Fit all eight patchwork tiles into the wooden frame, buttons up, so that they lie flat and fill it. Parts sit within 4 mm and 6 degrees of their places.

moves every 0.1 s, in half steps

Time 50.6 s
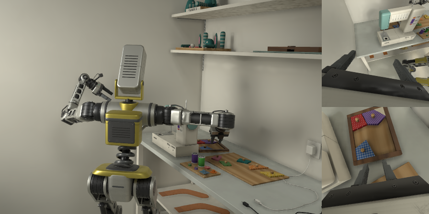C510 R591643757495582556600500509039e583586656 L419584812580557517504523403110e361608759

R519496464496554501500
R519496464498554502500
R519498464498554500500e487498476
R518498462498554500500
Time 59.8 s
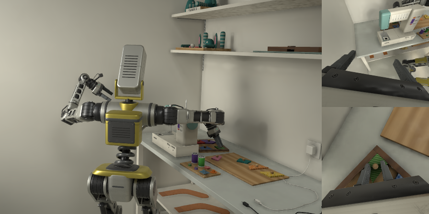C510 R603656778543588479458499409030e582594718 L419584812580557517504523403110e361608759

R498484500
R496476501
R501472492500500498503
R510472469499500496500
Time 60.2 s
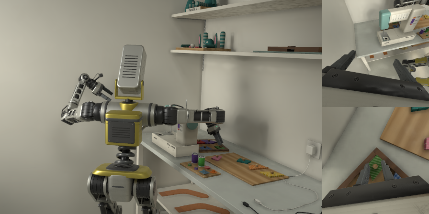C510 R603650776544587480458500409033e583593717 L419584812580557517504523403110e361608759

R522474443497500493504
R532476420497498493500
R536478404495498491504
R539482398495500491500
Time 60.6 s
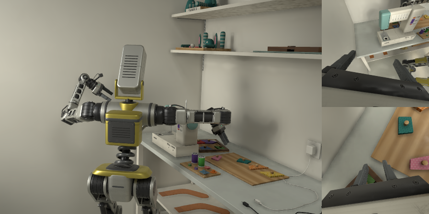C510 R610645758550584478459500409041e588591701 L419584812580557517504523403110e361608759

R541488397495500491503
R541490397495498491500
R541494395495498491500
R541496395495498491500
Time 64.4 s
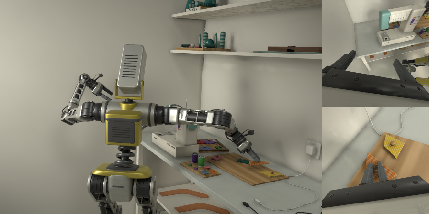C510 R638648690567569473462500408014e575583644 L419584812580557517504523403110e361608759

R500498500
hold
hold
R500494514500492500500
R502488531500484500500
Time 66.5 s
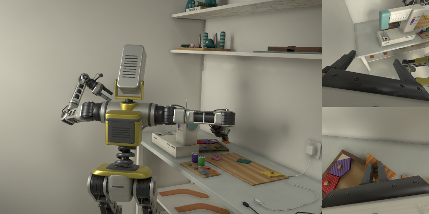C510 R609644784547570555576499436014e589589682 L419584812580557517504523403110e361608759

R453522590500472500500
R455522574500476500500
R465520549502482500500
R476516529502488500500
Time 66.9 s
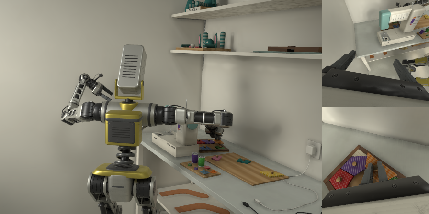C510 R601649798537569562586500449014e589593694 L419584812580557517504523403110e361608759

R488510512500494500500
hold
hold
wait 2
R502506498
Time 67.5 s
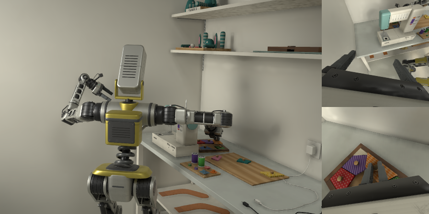C510 R600649799536570562587500450014e589593696 L419584812580557517504523403110e361608759

R502512498e502492502
R500514498e500494502
R500510500
R500514500500500502500
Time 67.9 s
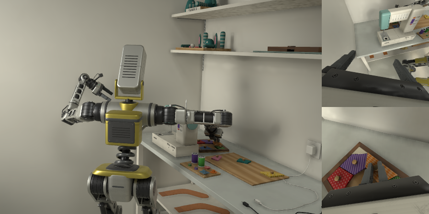C510 R600652799536570562587500450014e589593696 L419584812580557517504523403110e361608759

R500510500
R500508500
R502508500
R502508500
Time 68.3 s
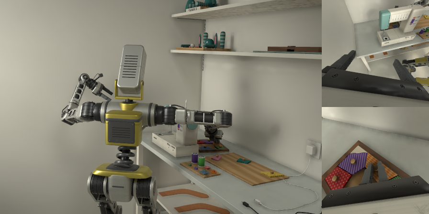C510 R600654799535570562587500450014e589593697 L419584812580557517504523403110e361608759

R500506500
R500504500
R500504500
hold
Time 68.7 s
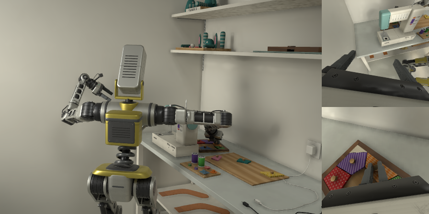C510 R600655799536570562587500450014e588593697 L419584812580557517504523403110e361608759

hold
R500502500500500500516
hold
hold
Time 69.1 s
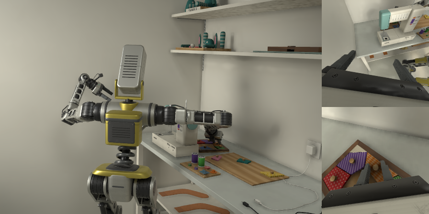C510 R600655799536570562587500450030e588593697 L419584812580557517504523403110e361608759

hold
R500498502
R500492500
R498484498
R499476496
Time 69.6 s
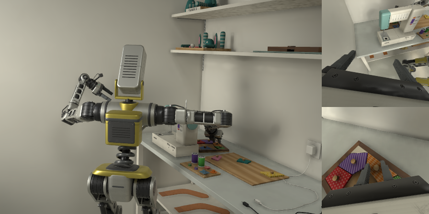C510 R600653799535570562587500450030e589593696 L419584812580557517504523403110e361608759

R509472491500506500500
R527468480498518500500
R544466462498530502503
R557464441498542502500
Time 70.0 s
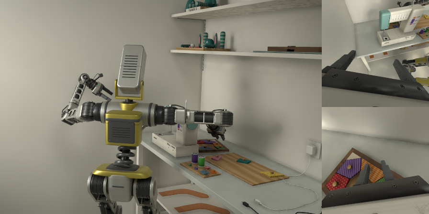C510 R607646792545570555577500436033e589591693 L419584812580557517504523403110e361608759

R561464424498550502504
R557468411498552502500
R552476404498554502503
R548480402498554502500
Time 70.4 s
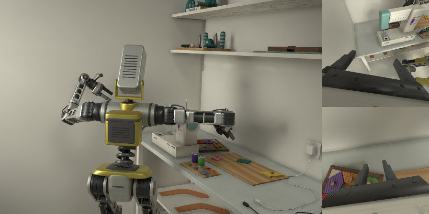C510 R619639772562572532546500411040e589589684 L419584812580557517504523403110e361608759

R545486399498554502500
R543490397500554502500
R539492398500554502503
R535494398497554504500
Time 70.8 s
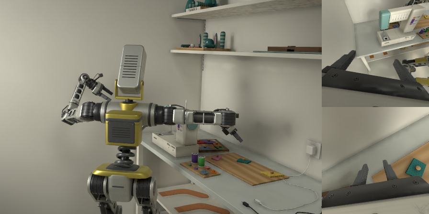C510 R628637750568573505506500400043e589587676 L419584812580557517504523403110e361608759

R535496398499554504500
R533498398500554502500
R531500399500554502500e496502471
R528502401499552504500e496504471
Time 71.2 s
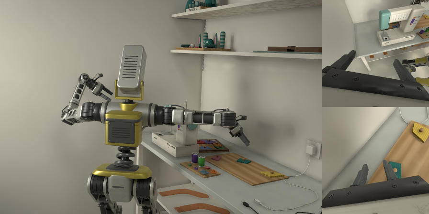C510 R635637727562575478466500406043e587586670 L419584812580557517504523403110e361609759

R528502401501552504500
R526504401502554502500
R524508402500554502500
R524510404500554502500
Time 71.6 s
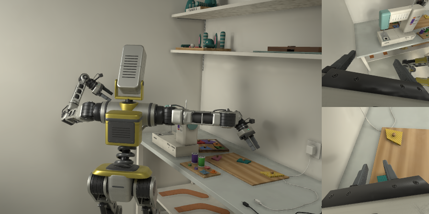C510 R640638705547576456431500427043e586586665 L419584812580557517504523403110e361609759

R524512404502554502500
R524514404502552502500e496504485
R521516406502552500500e497506492
R521520408502554500500e500504500
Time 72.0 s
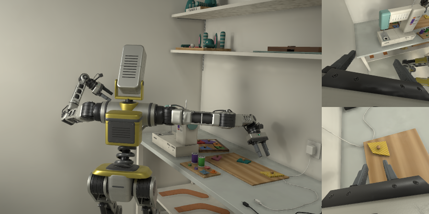C510 R645641684524578442408500461043e585586662 L419584812580557517504523403110e361608759

R520522416502550500500e503502508
R520526428502544500500e508506517
R516524444502536500500
R511520463502526500500
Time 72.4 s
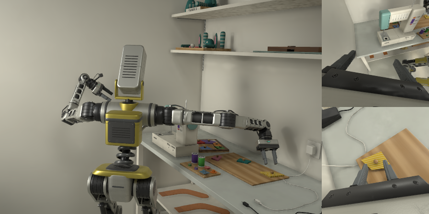C510 R649647669505579439400500492043e586588665 L419584812580557517504523403110e361609759

R507512481500514500500
hold
hold
hold
R499510490
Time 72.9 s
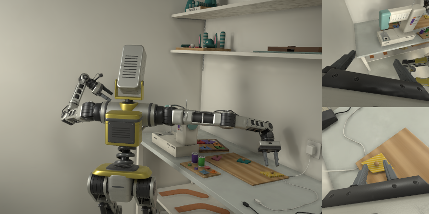C510 R650648668502579438400500496043e587588668 L419584812580557517504523403110e361609759

R499520482
R500528484
R499532490502502498500
R499526496
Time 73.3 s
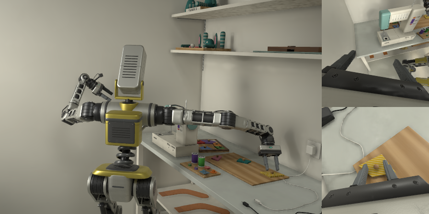C510 R649653665502579439400500496043e587588667 L419584812580557517504523403110e361609759

R500516498500500500500
hold
hold
hold
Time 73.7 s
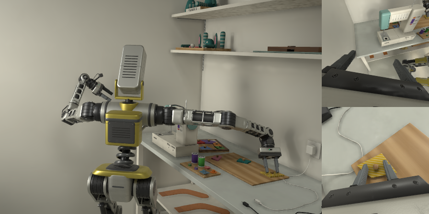C510 R649655664502579439400500496043e587588668 L419584812580557517504523403110e361609759

R500500500500500500460
R500500500500500500460
R500500500500500500468
hold
R500498500
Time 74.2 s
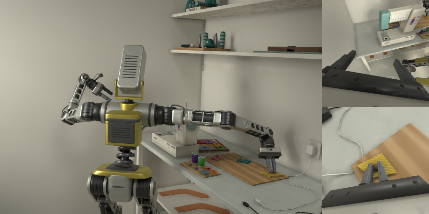C510 R649655665502579439400500496014e587588668 L419584812580557517504523403110e361609759

R500492500
R500484500
R498478500
R500474500
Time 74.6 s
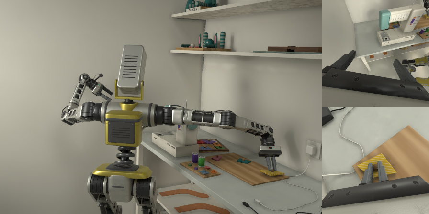C510 R649652665502579439400500496014e587588667 L419584812580557517504523403110e361609759

R500474500
R500482498
R500492498
hold
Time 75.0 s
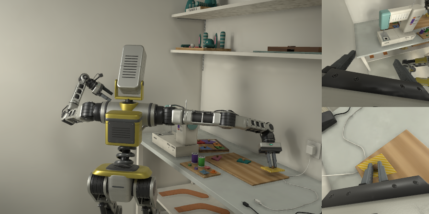C510 R649648664502579439400500496014e586587665 L419584812580557517504523403110e361609759

hold
R496496512500492500500
R492492525500484500500
R484488540500474500500
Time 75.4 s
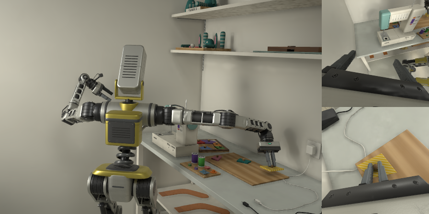C510 R649647667506579439400500490014e586587664 L419584812580557517504523403110e361609759

R478486555500462500500e490500468
R472484569500454500500
R469486574500450500500
R467490576500446502500
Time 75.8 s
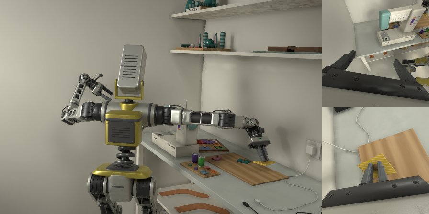C510 R643644681526579444409501458014e583586658 L419584812580557517504523403110e361608759

R467492574500446502500
R469494574500446500500
R467494572500446500500
R468494570502448500500e495504489
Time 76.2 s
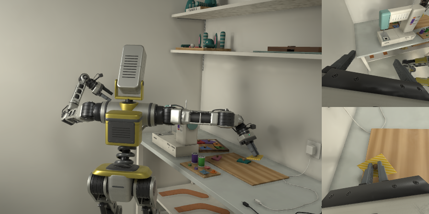C510 R636642698547579459434500425014e582584655 L419584812580557517504523403110e361608759

R468496570502448500500
R468498570500446500500
R468498566500446502500
R469498564500446502500
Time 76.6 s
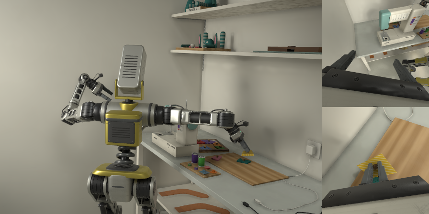C510 R629642713558579481470500405014e582584654 L419584812580557517504523403110e361608759

R467498564500446500500
R467498564500446500500
R467500562500448500500
R469500560502448500500e498504498
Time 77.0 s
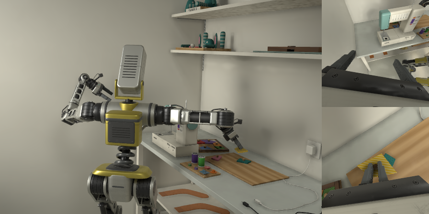C510 R621641727561579506510500401014e581583653 L419584812580557517504523403110e361608759

R469500560502446500500e497506493
R467500558500446500500
R465500558500446500500
R467500558500446500500
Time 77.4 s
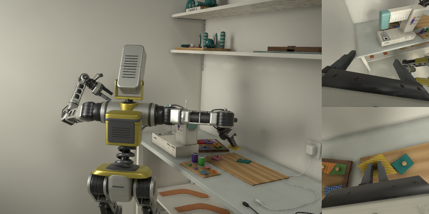C510 R614641740554579530549500413014e581583653 L419584812580557517504523403110e361608759

R468502554500446500500
R468502552500446500500
R468500552502446500500
R467502550502446500500
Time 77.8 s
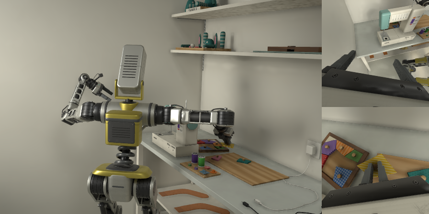C510 R607642752537579549580500440014e582583655 L419584812580557517504523403110e361608759

R467502548500446500500
R467502548500446500500e511510524
R467504546500446500500
R467504546500446500500
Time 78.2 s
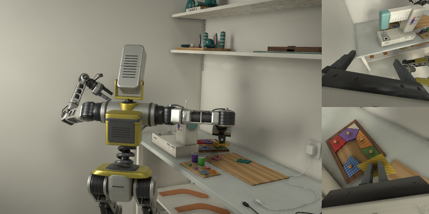C510 R600642763514579560597500477014e584584659 L419584812580557517504523403110e361608759

R467504544500446500500
R470504542500444500500
R468504540500444498500
R468506540500446498500
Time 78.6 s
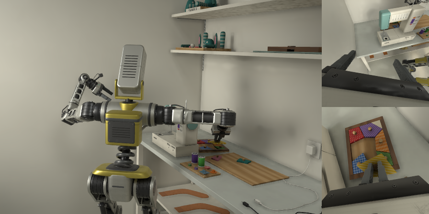C510 R593643772488579560598500519014e587586669 L419584812580557517504523403110e361608759

R468506540500446500500
R466504538500446500500
R467504536500446500500
R469506534500446498500
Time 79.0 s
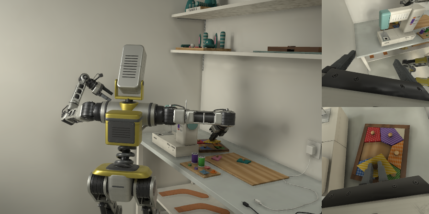C510 R586644781465579551583501556014e589589683 L419584812580557517504523403110e361608759

R469508532500446498500
R469510530500446500500
R469510530500446500500
R469510530500446500500
